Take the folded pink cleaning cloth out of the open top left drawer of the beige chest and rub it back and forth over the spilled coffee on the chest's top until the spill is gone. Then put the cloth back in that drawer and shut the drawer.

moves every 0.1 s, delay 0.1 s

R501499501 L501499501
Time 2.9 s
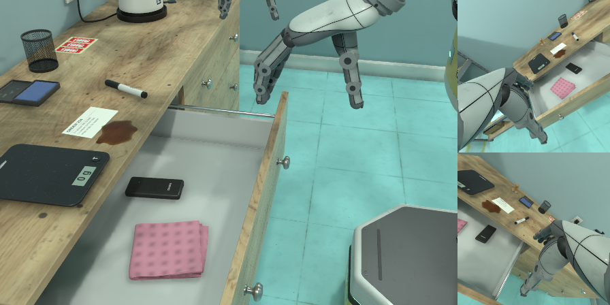C535 R516591532500600500403500523104t509490633i525612635m507613635r489613631e575552605 L530573399500600500597500476103t509510633i525388635m506387635r489387631e611578353

hold
L500500499500501500500
L497503497501503499500e495504501
L493507495502505498500e493508501
L488512493502506498500e489512502
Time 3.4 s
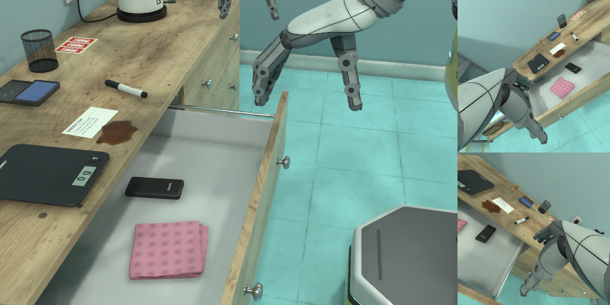C535 R516591532500600500403500523104t509490633i525612635m507613635r489613631e575552605 L529574398501600500597499474103t509510633i525388635m506387635r489387631e611578353

L485516493502508498500e486515503
L482519495503511498500e482518504
L478522497504513498500e477521507
L473525501503515498500e470519510
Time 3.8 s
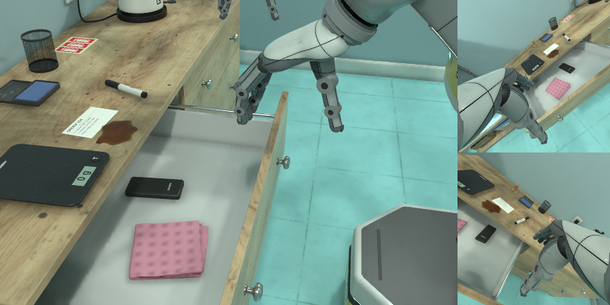C535 R516591532500600500403500523104t509490633i525612635m507613635r489613631e575552605 L523581396505600504593497463103t509510633i525388635m506387635r489387631e605585355

L469527507503518498500e466518513
L467529513503520499500e463519516
L465528520503521500500e461516519
L464528527502522500500e459511522
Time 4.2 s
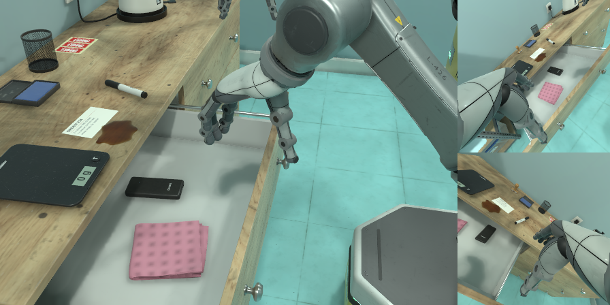C535 R516591532500600500403500523104t509490633i525612635m507613635r489613631e575552605 L510592398511599507580496440103t509510633i525388635m506387635r489387631e592592360

L463524533501523501500e456506526
L464520538500524503500e455502529
L466517541500524504500e458498530
L469513541499522504500e461495531
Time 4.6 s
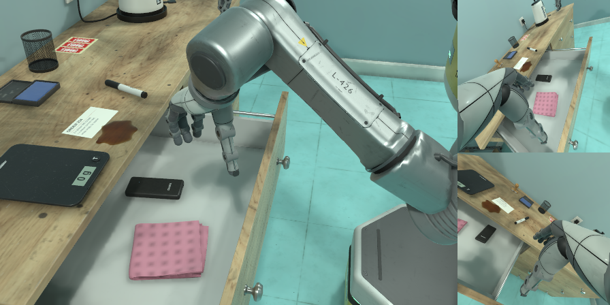C535 R516591532500600500403500523104t509490633i525612635m507613635r489613631e575552605 L494604411513599504555497416103t509510633i525388635m506387635r489387631e574595371

L473508539498521505500e463490531
L476504538497520505500e468486530
L480500534496517505500e473486528
L484498529497514505500e478486524
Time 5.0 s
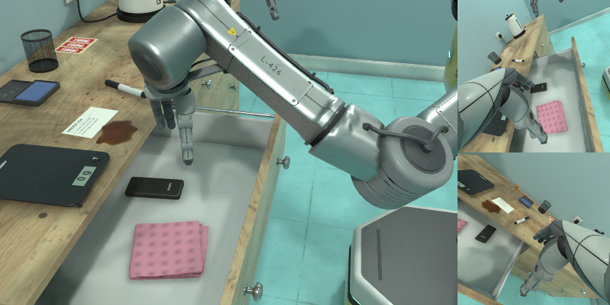C535 R516591532500600500403500523104t509490633i525612635m507613635r489613631e575551605 L482608428509600498525496403103t509510633i525388635m506387635r489387631e558590384

L487496524497512505500e482486521
R502499500 L490496519497510504500e485489519
L494496513498507503500e489491514
L498498507
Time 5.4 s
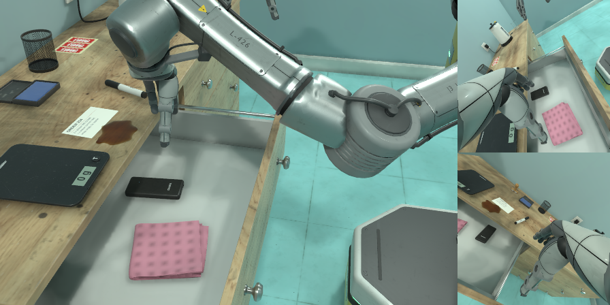C535 R516591532500600500403500523104t509490633i525612635m507613635r489613631e575551605 L475608438502600493507493401103t509510633i525388635m506387635r489387631e551584393

L500497503500501501500
hold
hold
hold
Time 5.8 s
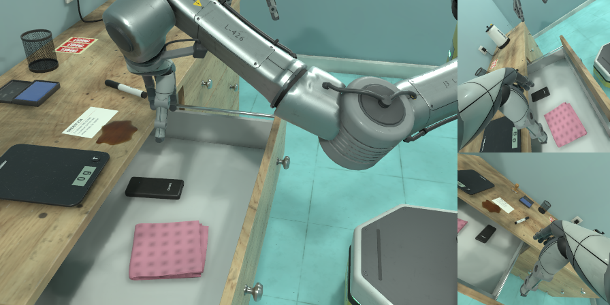C535 R516591531500600500403500523104t509490633i525612635m507613635r489613631e575551605 L474607440500600492504492400103t509510633i525388635m506387635r489387631e550583395

hold
hold
L503498501
hold
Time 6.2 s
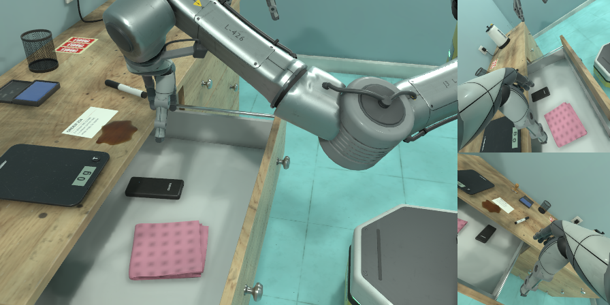C535 R516591532500600500403500523104t509490633i525612635m507613635r489613631e575551605 L474607440500600492504492400103t509510633i525388635m506387635r489387631e550583394

hold
hold
R504499507 L502506501
R508499515 L502516501
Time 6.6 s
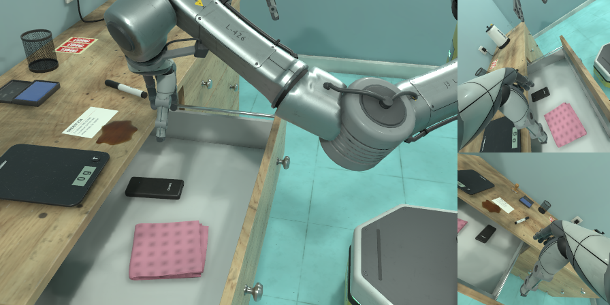C535 R516591532500600500403500523104t509490633i525612635m507613635r489613631e575551605 L475607440500600492504492400103t509510633i525388635m506387635r489387631e550583394

R514499526 L501529501
R518499534 L501539501
R519499537 L502546501
R518499536 L502550500
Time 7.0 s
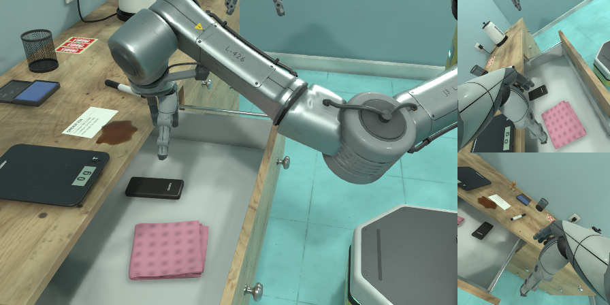C535 R521591541500600500403500523104t509490633i525612635m507613635r489613631e581552615 L475619440501600492504492400103t509510633i525388635m506387635r489387631e551589393

R515499529 L501551500
R511499520 L501551501
R506500510 L501548500e502521503
L501544500
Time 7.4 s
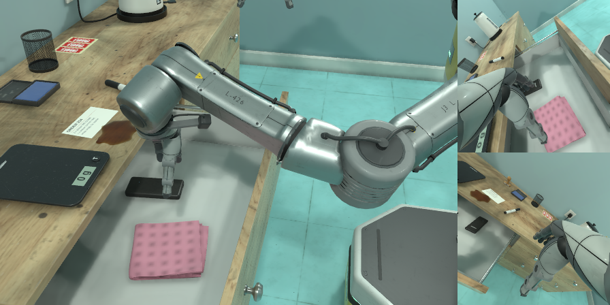C535 R527591553500600500403500523104t509490633i525612635m507613635r489613631e589552625 L475641440501600492504492400103t509510633i525388635m506387635r489387631e554600392

L501533500
L502522501
L502509501
L502502501
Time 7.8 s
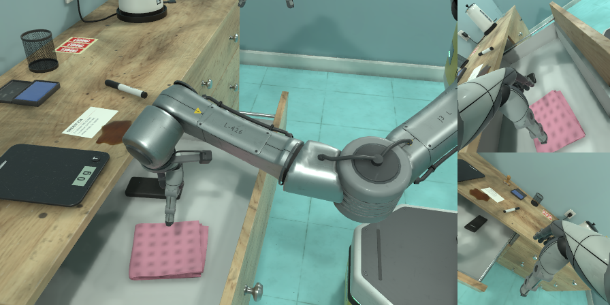C535 R527591554500600500403500523104t509490633i525612635m507613635r489613631e590553626 L475656440501600492504492400103t509510633i525388635m506387635r489387631e555606393

hold
hold
hold
hold
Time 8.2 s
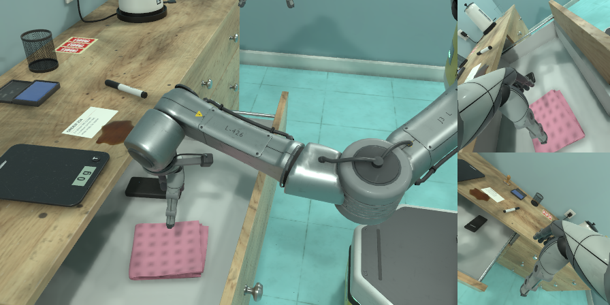C535 R527591554500600500403500523104t509490633i525612635m507613635r489613631e590553626 L475657440500600492504492400103t509510633i525388635m506387635r489387631e555607393

R502498501
hold
hold
hold
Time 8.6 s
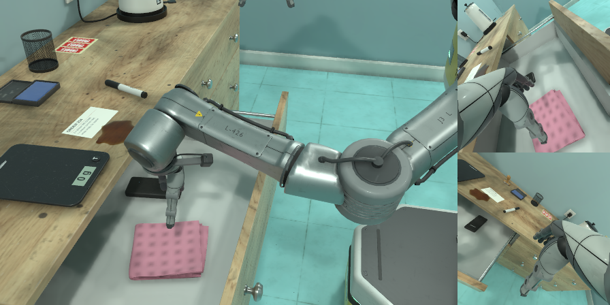C535 R528590554500600500403500523104t509490633i525612635m507613635r489613631e590552626 L475657440500600492504492400103t509510633i525388635m506387635r489387631e555607393

L500506500
L499515499
L498526498
L497532497
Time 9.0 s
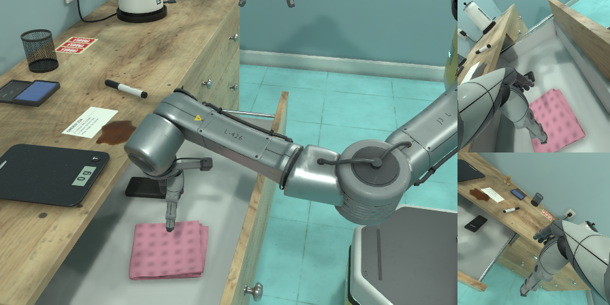C535 R528590554500600500403500523104t509490633i525612635m507613635r489613631e590552626 L474660440501600492504492400103t509510633i525388635m506387635r489387631e555608394

L498533497
L498530497
L499522499
L500515500
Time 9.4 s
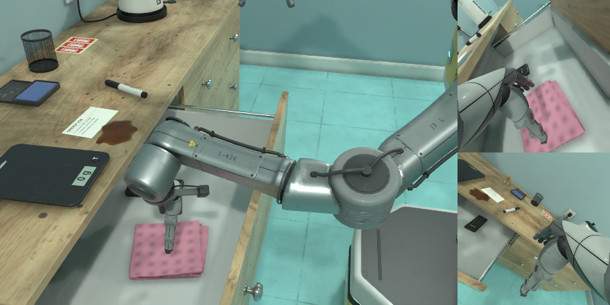C535 R528591554500600500403500523104t509490633i525612635m507613635r489613631e590552626 L473674438501600492504492400103t509510633i525388635m506387635r489387631e554614398

L501510500
L501508500
L501505501
hold
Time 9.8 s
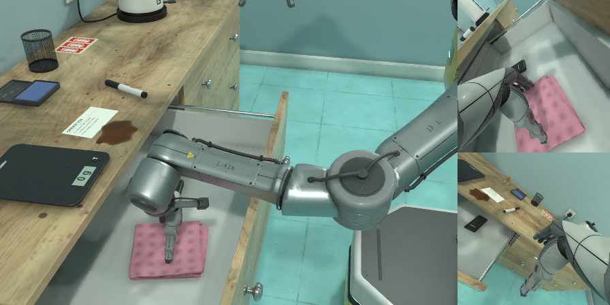C535 R528590554500600500403500523104t509490633i525612635m507613635r489613631e590552626 L472679438500600493504493400103t509510633i525388635m507388635r489387631e554617400

hold
hold
L501503503
L501503506m499498501
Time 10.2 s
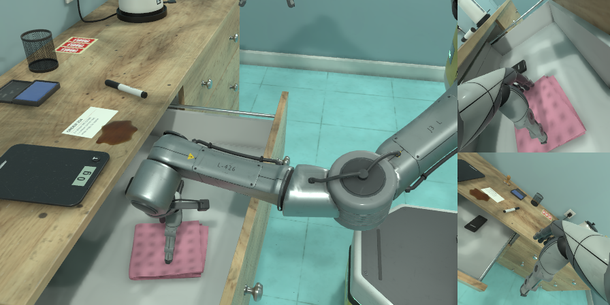C535 R528591554500600500403500523104t509490633i525612635m507613635r489613631e590553626 L472679438500600494504494400103t509510633i525388635m507388635r489387631e554617400

L501503508
L501503508m499495501
L501504508497500499500m499493501
L501505509m499491500
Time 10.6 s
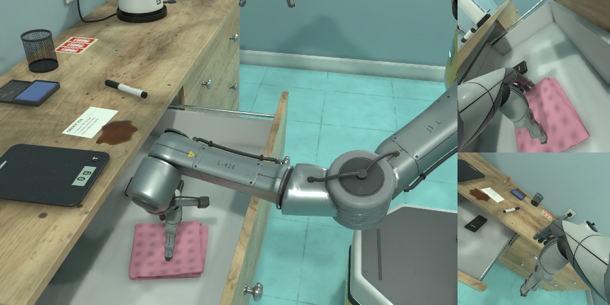C535 R528590554500600500403500523104t509490633i525612635m507613635r489613631e590553626 L472679441500600494504494400103t509510633i525388635m507393635r489387631e554617400

L501506509497500499500m499489500
L501508508496500499500m499487500
L501506507496500499500
L502505505495500500500m500499500
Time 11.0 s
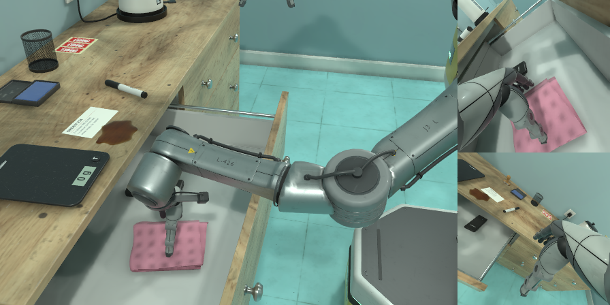C535 R528591554500600500403500523104t509490633i525612635m507613635r489613631e590553626 L472681444500600492504492400103t509510633i525385634m506382635r489387631e553618402

R502499500 L502506503495500500500i500504502m500502500
L501507502496500500500t500497501m501507500
Lt500495501i500505502
L502504498t500490502i500507502m501506500r500502501
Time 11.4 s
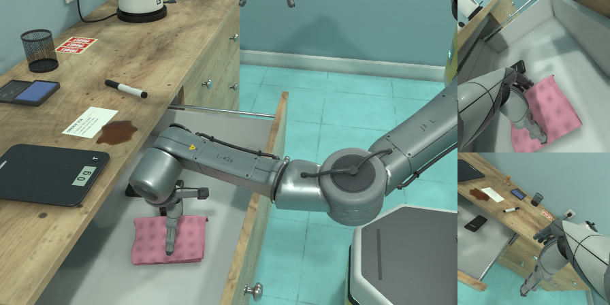C535 R528591554500600500403500523104t509490633i525612635m507613635r489613631e590553626 L472683446500599488504488401103t509510633i525385634m506383635r489386631e553619404

L502502497t500492502
L502501497t500492501i500504501m500503500
R501499500 L502501497t500491501i500504501m500503500
Lt500491501m500503500r500501500
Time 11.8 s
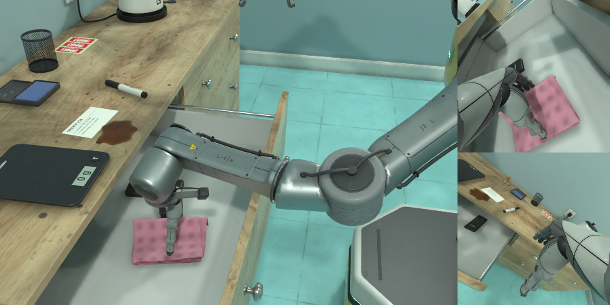C535 R528591554500600500403500523104t509490633i525612635m507613635r489613631e590553626 L472683445500599486504486401097t510504635i525391636m507389635r489388632e553619404

L502501498t500490501i499504501m500503500
L502501498t500489501i499504501m500503500e498498501
L502501498t500488501i500504501
Lt500488500i500505500m500503500
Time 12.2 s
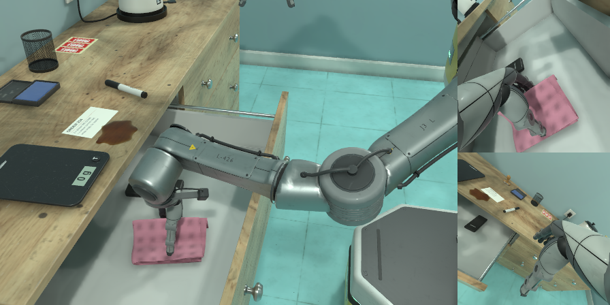C535 R528591554500600500403500523104t509490633i525612635m507613635r489613631e590553626 L472683444500599485504485401088t510500635i524396637m507393635r489389632e552618403

L503501499t500491500i500503499m500502500
Lt499494500i500500499
L502502500t500492500i500501499m500502500
L502502499t500490500i500503500m500503500
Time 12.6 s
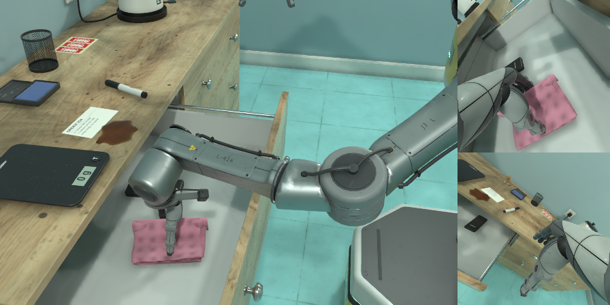C535 R528591554500600500403500523104t509490633i525612635m507613635r489613631e590553626 L472683443500599485504485401082t511497635i524400637m507396635r489389632e553617403

Lt500488500i500504500m500503500
L503501499t500486500i500505500m500504500r500501500
Lt500485500i500505500m500504500
L503502499t500484499i500506500m500505500
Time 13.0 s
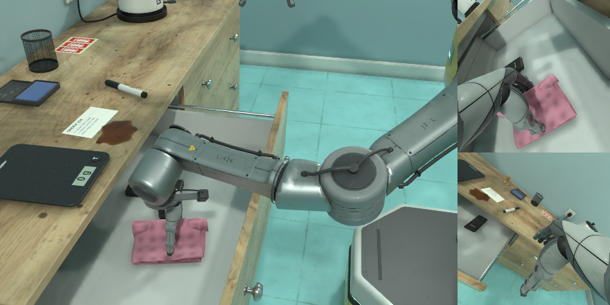C535 R528590554500600500403500523104t509490633i525612635m507613635r489613631e590553626 L472683443500599485504485401076t511494634i525404636m507400635r489389632e553617403

Lt501482499i500506500m500505500r500501500
L502502500t501481498i500507499m500505499
L502503500t501479497i500507499m500506499r500501500
Lt502476497i500508499m500507500r500502500
